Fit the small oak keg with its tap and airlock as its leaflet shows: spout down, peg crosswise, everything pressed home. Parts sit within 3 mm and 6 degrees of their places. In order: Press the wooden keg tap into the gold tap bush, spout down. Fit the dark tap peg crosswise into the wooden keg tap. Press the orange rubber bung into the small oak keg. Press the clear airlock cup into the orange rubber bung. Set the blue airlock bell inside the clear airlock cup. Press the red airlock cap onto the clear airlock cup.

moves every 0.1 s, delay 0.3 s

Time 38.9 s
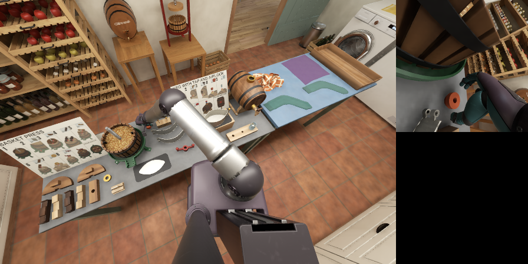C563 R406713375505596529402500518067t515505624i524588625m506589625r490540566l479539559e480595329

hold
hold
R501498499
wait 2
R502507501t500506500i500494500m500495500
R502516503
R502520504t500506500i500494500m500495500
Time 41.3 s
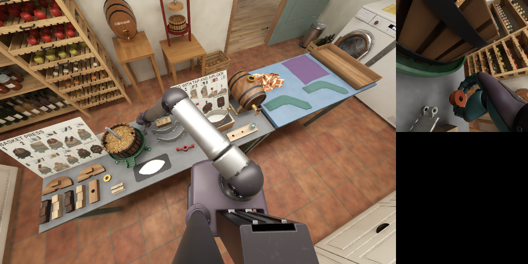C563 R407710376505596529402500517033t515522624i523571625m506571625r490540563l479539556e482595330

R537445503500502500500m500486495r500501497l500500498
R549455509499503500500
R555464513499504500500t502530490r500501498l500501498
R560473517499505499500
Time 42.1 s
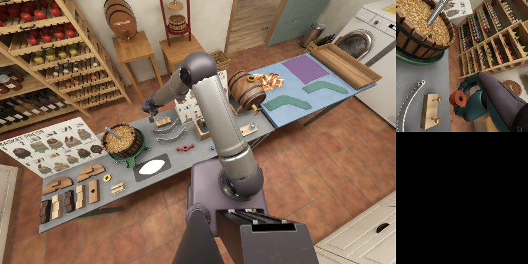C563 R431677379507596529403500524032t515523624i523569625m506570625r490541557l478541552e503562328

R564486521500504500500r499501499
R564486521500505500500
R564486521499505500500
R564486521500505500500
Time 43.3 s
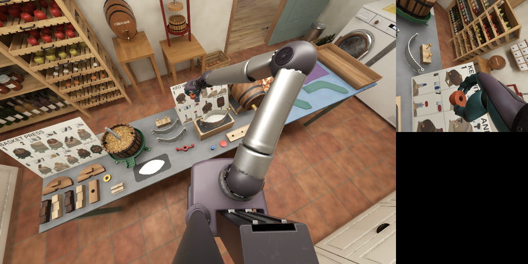C563 R496663402512595527408500540031t515523624i523569625m506570625r489543556l478542551e563557330

R563486521500504500500e541519484
R563486521500504500500e536519485
R563486521500505500500e532519486
R563486521500505500500e528518487
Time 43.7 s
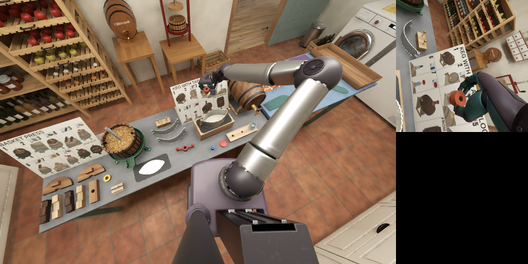C563 R518658409513596526411500545031t515523624i523569625m506570625r489543556l478542551e582564324

R563486521500505500500e524518489
R563486521500505500500e521518492
R563485522500505500500
R563486521500505500500
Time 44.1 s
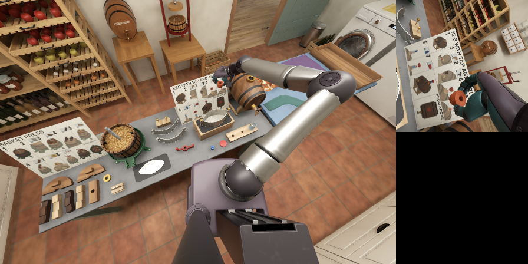C563 R543653417515596525414500551031t515523624i523569625m506570625r489543556l478542551e595572318

R562486521500505500500
R563486521500505500500
R562486521500505499500
R560490520500505499500
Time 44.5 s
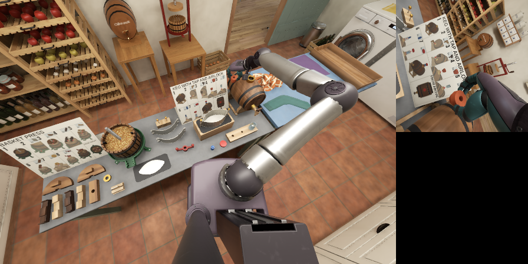C563 R562649424516596524417500555031t515523624i523569625m506570625r489543556l478542551e600577316

R554496518500504499500
R541508513500503500500
R526517508
R512516503
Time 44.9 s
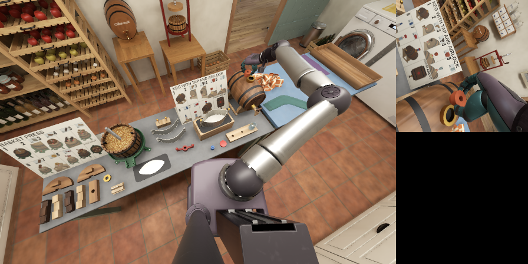C563 R583645431517596523420500560031t515523624i523569625m506570625r489543556l478542551e602582318

R504508501e501510502
Rt501529491i499485496
hold
hold
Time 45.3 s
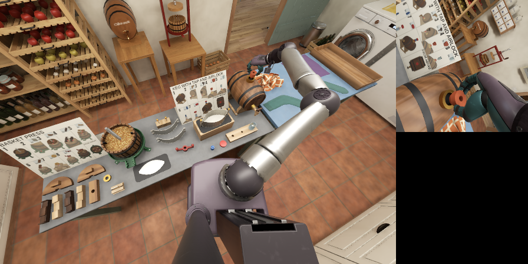C563 R593650434517596523421500561032t515522624i523569625m506570625r489543556l478542551e602589321

hold
hold
R498499499t504531490
Rt504524494i498489497m500489497
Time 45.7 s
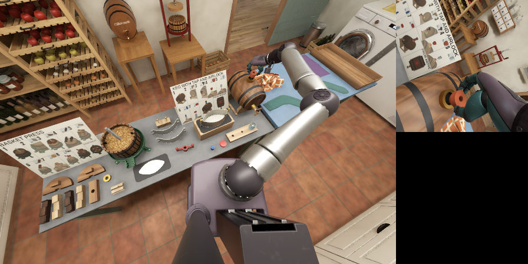C563 R593650435518596523421500561034t513521624i525569626m506571625r489543556l478542551e602590321

R498499499t504522494i498490497
hold
Ri498489497
hold
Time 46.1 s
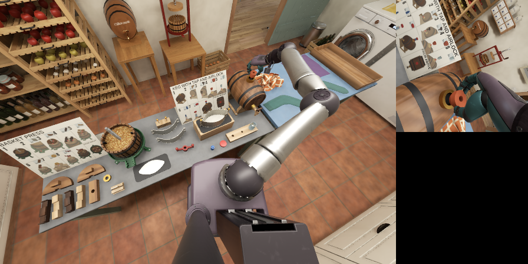C563 R593650435518596523421500561035t513521624i525570626m506572626r489543556l478542551e602590321

hold
R498502499500501501500
R498504499499501503500
R498507499
R499507499
R499508499
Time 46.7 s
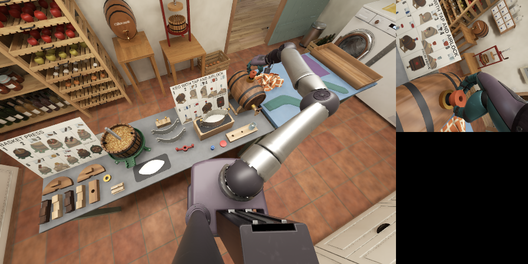C563 R592650435518596523421500562035t514520624i525570625m506572626r489543556l478542551e602590321

R500509499
R500510499
R499511499
R499513499t503526494i498487497m500487496
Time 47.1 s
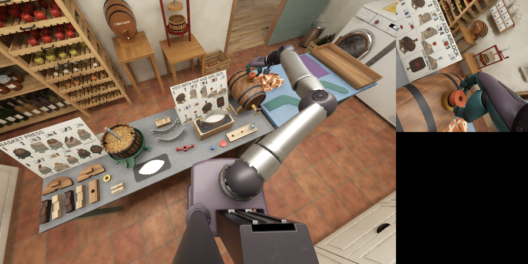C563 R592653435515596522422499562035t514520624i525570625m506572626r489543556l478542551e602592321

R499515499t504529492i498486496m500486495
R499514499t505532490i498484495m500485494
R499516499m500485495
R500519499499499500500t504532490i497485496
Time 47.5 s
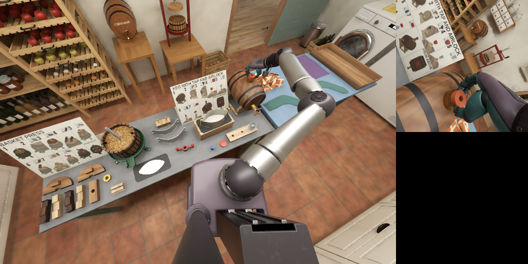C563 R592656435515596522422498562035t514520624i525570625m506571625r489543556l478542551e603593322

R500519499
hold
R500518499
hold
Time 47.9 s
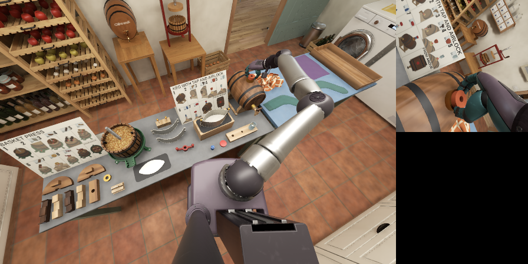C563 R592657436515596523422498562035t513520624i525569625m506571625r489543556l478542551e603595323

R500517499
R500510499
R500503499
R500498499
R500494499
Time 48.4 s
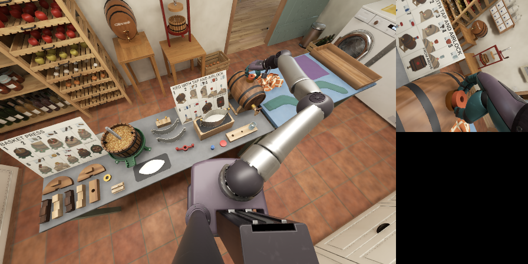C563 R592658436515596523422497562035t512520624i524569625m506571625r489543556l478542551e603595323

R500493499
hold
hold
hold
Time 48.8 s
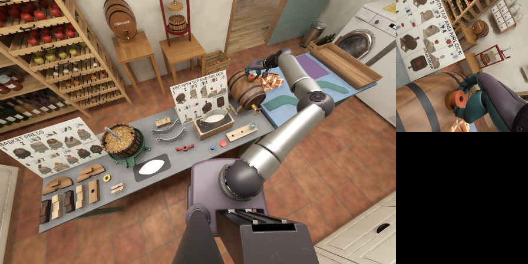C563 R592657435515596521421499562035t513520624i524569625m506571625r489543556l478542551e602594322

R499496499t501517496i499492498m500492497
Rt500499500i500499500m500499500
R499497499t500498500i500502500m500502500
R499496498t500496500i499504500m500504500
R498489496t500492500i499511500m500510500r500499502l500499501
R496479494t501484500i499519500m500516500r501497503l500500503
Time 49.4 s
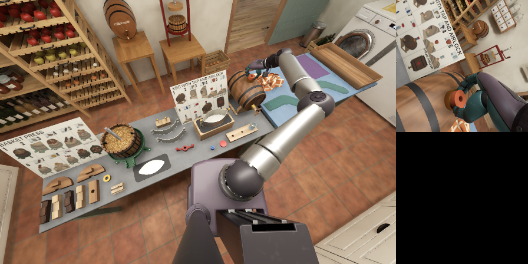C563 R592656435515596522421499562038t514518624i525570625m506572626r489543556l478542551e602593322

R494466492t501488500i500515500r500498506l500499504e500482493
R493457491t501494500i500507500r500499504e499478491
R494450491r500500503l501498505e497476491
R495448489500500499500r500500502e496473490
